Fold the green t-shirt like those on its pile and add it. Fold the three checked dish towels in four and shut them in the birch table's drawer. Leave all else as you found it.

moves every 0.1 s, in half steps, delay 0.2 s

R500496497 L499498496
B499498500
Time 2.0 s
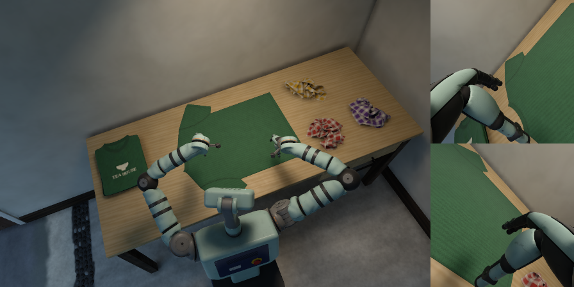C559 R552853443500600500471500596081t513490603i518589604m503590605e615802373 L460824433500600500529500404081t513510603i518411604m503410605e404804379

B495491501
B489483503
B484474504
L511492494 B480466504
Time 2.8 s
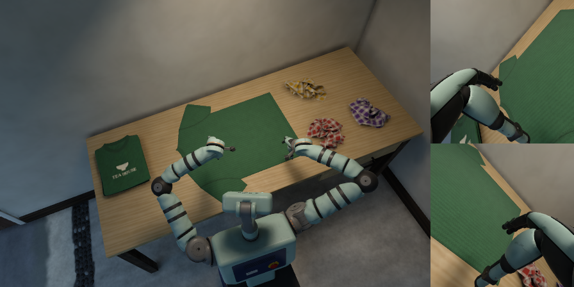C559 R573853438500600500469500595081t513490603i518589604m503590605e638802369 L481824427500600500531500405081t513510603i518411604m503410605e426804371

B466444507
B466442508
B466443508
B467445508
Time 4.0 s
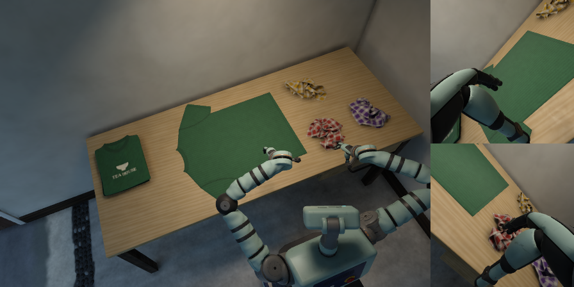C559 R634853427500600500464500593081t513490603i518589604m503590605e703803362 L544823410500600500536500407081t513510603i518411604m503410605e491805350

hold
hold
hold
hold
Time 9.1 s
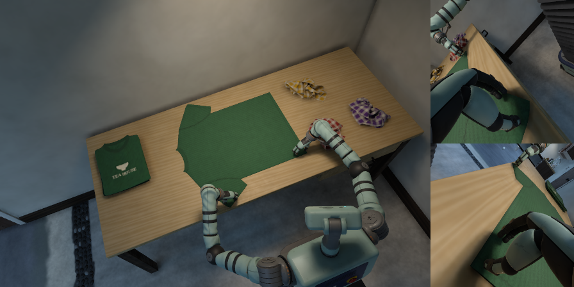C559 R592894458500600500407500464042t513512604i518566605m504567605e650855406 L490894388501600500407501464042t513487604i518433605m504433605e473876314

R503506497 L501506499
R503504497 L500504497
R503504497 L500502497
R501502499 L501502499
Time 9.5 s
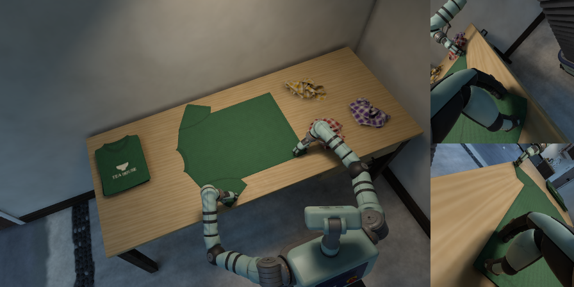C559 R592896458500600500407500464042t513512604i518566605m504567605e649856406 L489897388501600500407501464042t513487604i518433605m504433605e473878314

R500502497
hold
hold
hold
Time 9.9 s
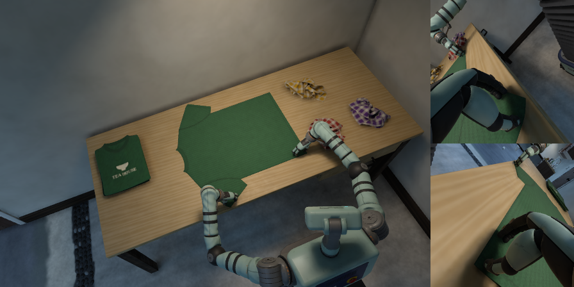C559 R592897458500600500407500464042t513512604i518566605m503566605e649856406 L489897388501600500407501464041t513488604i518434605m504433605e474878314

R500500497t500503500i500497500m500498500 Lt500497500i500503500m500503500
R497500497t500505500i500495500m500495500 Lt500495500i500505500m500505500
R496500496i500495500 Lt500495500
R496500496t500505500i500495500m500496500 Lt500496500i500505500m500505500
R496500496t500504500i500495500m500496500 L500500497t500496500i500505500m500505500
R496500496t500504500i500495500m500496500 Lt500496500m500505500
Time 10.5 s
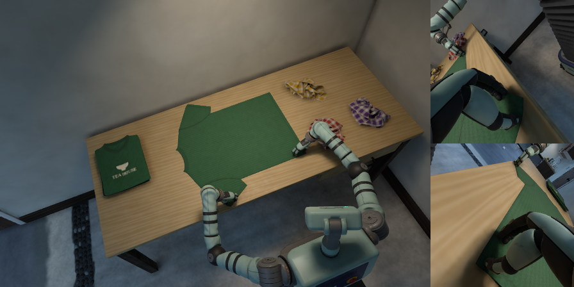C559 R591897457500600500407500464035t512515604i518562605m503562605e649856406 L490897388501600500407501464034t513484604i518437605m504437605e474878314

R494500494t500504500i500494500m500496500 Lt500496500i500505500m500505500
R494502494t500504500i500494500m500496500 Lt500496500i500505500m500505500
R496502496t500505500i500494500m500496500 Lt500496500m500505500
R496502496i500494500m500496501 Lt500496500i500505500m500505500
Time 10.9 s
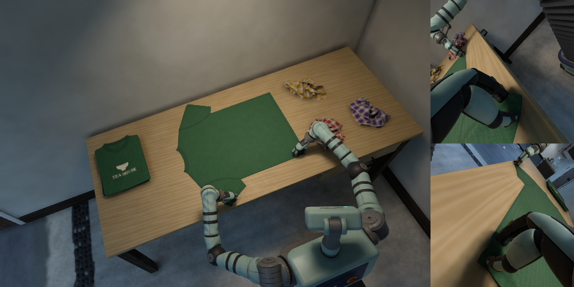C559 R590897457500600500407500464026t512518604i518556606m503558605e648857406 L490897387501600500407501464025t512480604i518442605m503443605e474878314

R494502494t501505500i500493500m500496501 Lt500496500i500505500m500505500
R494502494t501505500i500493499m500495500 Lt500495500i500505500m500505500
R496502496t500505500i500493499m500495500 Lt500495500i500505500m500505500
R496502496t500506500i500493500m500495500 Lt500495500i500505500m500505500
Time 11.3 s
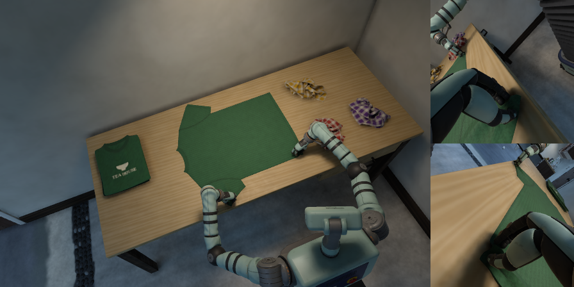C559 R589897456500600500407500464016t512522605i518550606m504552605e648857406 L490897387501600500407501464015t512476605i517448605m503448605e474878314

Rt500506500m500495500 Lt500495500i500505500m500506500
Rt500507500i500494499m500495500 Lt500494500i500505500m500506500
Rt500507499i500494498m500495499 Lt500494500i500506500m500506500
Rt501504500m500494500 Lt500493499i500506499m500507499
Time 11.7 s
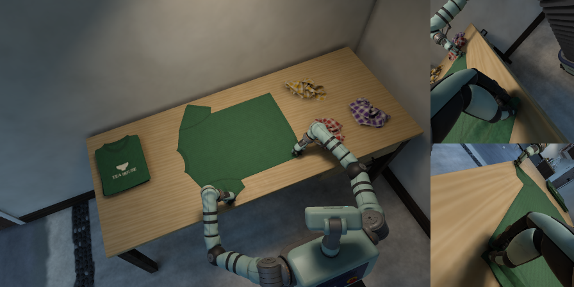C559 R588897456500600500407500464006t512527605i518543606m503547606e647857406 L490897387501600500407501464005t512471605i517454606m503453606e474878314

Rt501502499m500495500 Lt500493499i500507498m500502499
Rm500494500 Lt501489497m501504498
Rt501511497m500497498 Lt502477491i499513494m501508495
Rt503523492i498489495m501495496 Lt504467484i497520490m501512494
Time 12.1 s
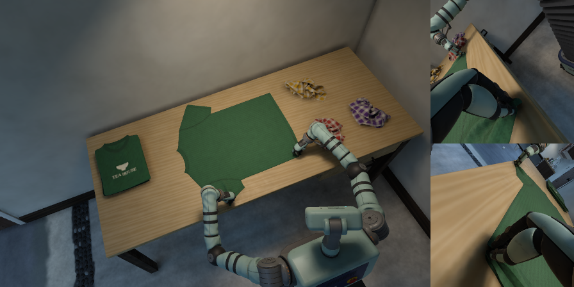C559 R588897456500600500407500464002t512527605i518541605m503542606e647857406 L490897387501600500407501464002t513470606i518456606m503456606e474878314

Rt504533485i497482491m501492494 Lt504465482i495522489m501514493
Rt505534483i498480489m501490493 Lt503464481
Ri498480489m500490494
Rm500489494 Li496522488m502513493
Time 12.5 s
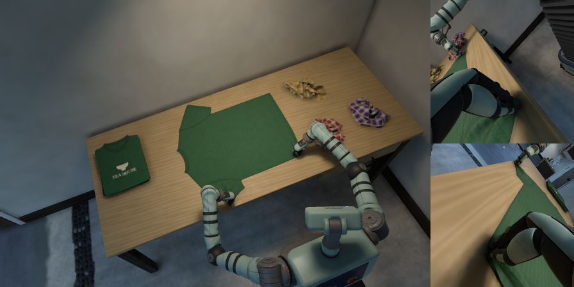C559 R588897456500600500407500464000t512529605i518541605m504542605e647857406 L490897387501600500407501464000t513470606i519457606m503457606e474878314

hold
hold
hold
R503490494 L500492497
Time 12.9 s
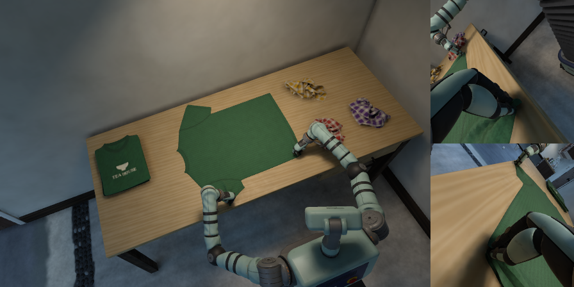C559 R588897456500600500407500464000t512529605i518541605m506542605e647857406 L490897387501600500407501464000t512470606i518457606m502457606e473878314

R503480491 L500482494
R504478490 L503478491
R506480486 L506480486e497498500
R508484480 L507484482
